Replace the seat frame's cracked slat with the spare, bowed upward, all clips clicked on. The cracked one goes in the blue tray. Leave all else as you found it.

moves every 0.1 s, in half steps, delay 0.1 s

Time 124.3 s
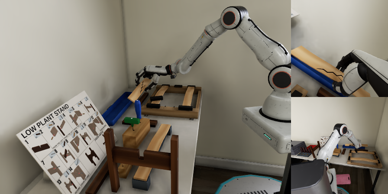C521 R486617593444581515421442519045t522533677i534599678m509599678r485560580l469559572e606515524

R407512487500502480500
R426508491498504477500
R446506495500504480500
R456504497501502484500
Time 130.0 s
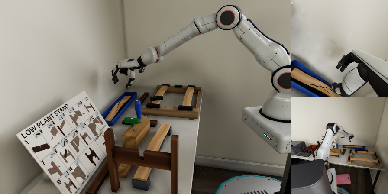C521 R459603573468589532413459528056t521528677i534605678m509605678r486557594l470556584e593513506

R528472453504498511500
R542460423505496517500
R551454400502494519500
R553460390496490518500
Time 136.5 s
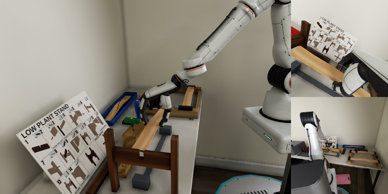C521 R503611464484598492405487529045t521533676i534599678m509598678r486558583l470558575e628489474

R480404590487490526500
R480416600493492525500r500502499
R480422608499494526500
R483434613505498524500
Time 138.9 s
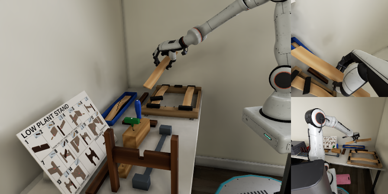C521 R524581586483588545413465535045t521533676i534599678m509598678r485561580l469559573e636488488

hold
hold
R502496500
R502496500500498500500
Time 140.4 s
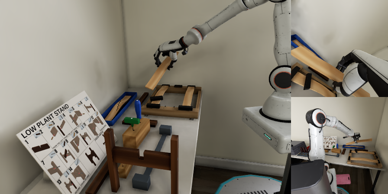C521 R525582587485588545412467536045t521533676i534599678m509599678r485561580l469559573e636488488

R507504506496504497500
R513514515493506493500
R518524524490508490500
R522536531485506485500
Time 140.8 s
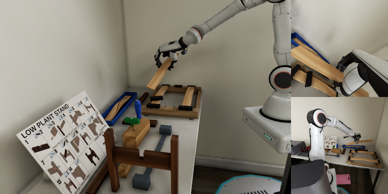C521 R527584589490590542413472539045t520533676i534599678m509599678r485561580l469559573e635489490

R526540534481504482500
R529548537479500483500
R529552537480496486500t502520496
R528550532481490492500
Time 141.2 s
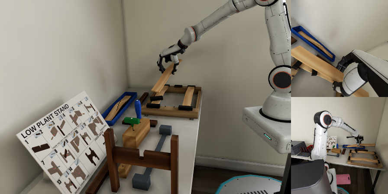C521 R533595596501596528411488544045t520533676i534599678m509599678r485561580l469559573e630491497

R525552528482488496500
R523552525484486501500
R522556523485484505500
R522562521487484512500
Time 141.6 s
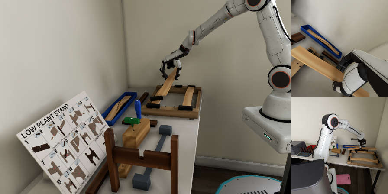C521 R538607601501599515407496536045t520533677i534599678m509599678r485561580l469559573e626496508

R523566519489484514500
R519570516491488516500
R514572511493490517500
R507560504496494509500
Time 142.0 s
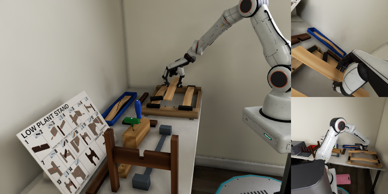C521 R541622605490599506404488527045t520533677i534599678m509599678r485561580l469559573e624502520

R504544501497498504500t503519496m499490497
R500526498
R503518496
hold
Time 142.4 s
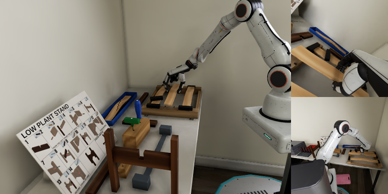C521 R542631605487599504404486525045t522533677i534599678m509598678r485561580l469559573e623507527

R500500498
hold
hold
R501496496504500499500
R503498496509500498500
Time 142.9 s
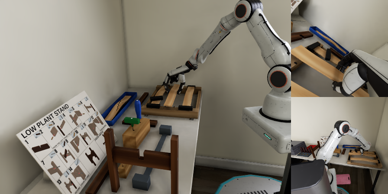C521 R542632605487599504404486525045t522533677i534599678m509598678r485561580l469559573e622508527

R500504498
R500514498
R500518498
R502514498
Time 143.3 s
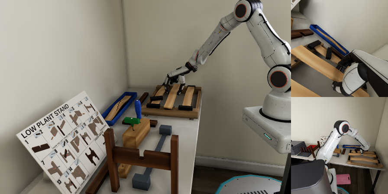C521 R542634605488599508404486525045t522533677i534599678m509598678r485561580l469559573e622508527

R509506498
R513502496
R509504496497500495500
R498504500494500491500
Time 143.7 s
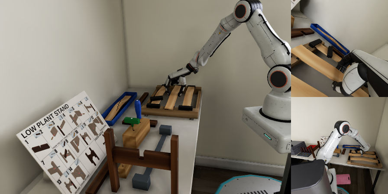C521 R543636605488599508404486525045t522533677i534599678m509599678r485561580l469559573e622508527

R493506503493500484500
R493506505495502483500
R498502512498502489500t500520496m500491497
R503500517
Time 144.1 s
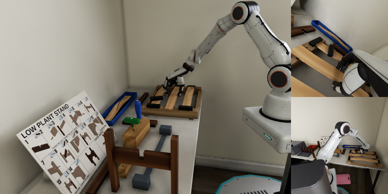C521 R543637605499600503403498526045t522533677i534599678m509598678r485561580l469559573e619510528

R506500522
R506498520
R506498511
R503498505
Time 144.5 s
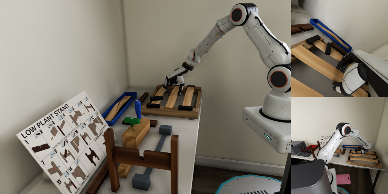C521 R544637610499600503403498526045t521533677i534599678m509599678r485561580l469559573e619512531

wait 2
R502500502t500515497i499492499m500493498
Rt500505499i500497499m500497499
Rt500499500i500501500m500501500
Rt500499500i500501500m500501500
Rt500499500i500502500m500502500
R500496498t500498500i500502500m500502500
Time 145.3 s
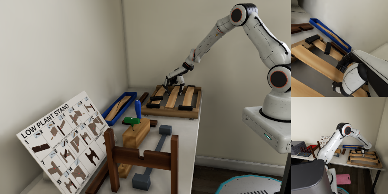C521 R544638610499600503403498526048t522531677i534600678m509600678r485561580l469559573e619513531

R500486498t499496500i500505500m500505500r500499502l500499502
R499472496r500500505l500500504
R495452493500506500500t500499500i499502500r500499506l500499505
R490438490502514500500r501495506l500499505
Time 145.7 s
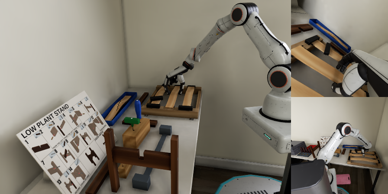C521 R544635610499600503403498526056t521527677i534605678m509605678r485560582l469559575e620511530

R481444482504526501500r501496506l502497505
R473460474504538503500r500499507l502498504
R473478474504540501500l501498504
R476486479506534501500l500500503
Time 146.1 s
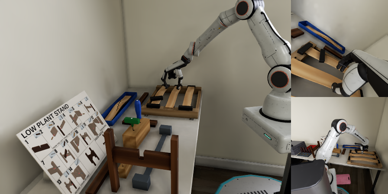C521 R539624607498600505410496544057t522528677i533605678m509606678r486556591l470556582e621504521

R477490481506528501500l500500502
R481490484504522501500
R484492487502520502500
R490496490502516502500
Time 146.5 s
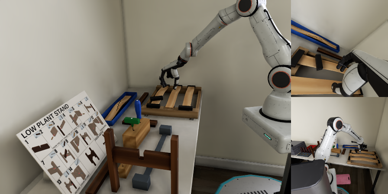C521 R534621603499600508423494564057t522528677i533605678m509606678r486557594l469556585e619501514

R490496490502514500500
R488496489502514500500
R488496489502514500500
R490496490502514500500
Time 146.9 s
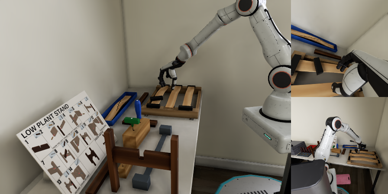C521 R532621602499600509430492571057t522528677i533605678m509606678r486557594l469556585e618501512

R490494490502514500500
R488496487502516500500
R484498487502520500500
R481498484504524501500
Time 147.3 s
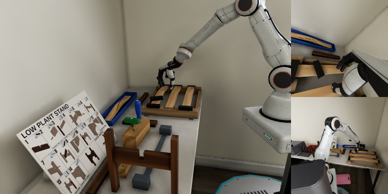C521 R529620600499599510438491578057t522528677i533605678m509606678r486557594l469556585e616500510

R477496483504530503500
R466496475505542503500
R457498469508550502500
R450502465508550502500
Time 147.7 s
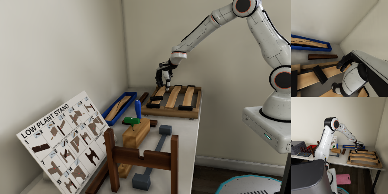C521 R524620596500599513459488591057t522528677i533605678m509606678r486557594l469556585e610502507

R452506466506544501500
R465510472504528501500
R479510482
hold
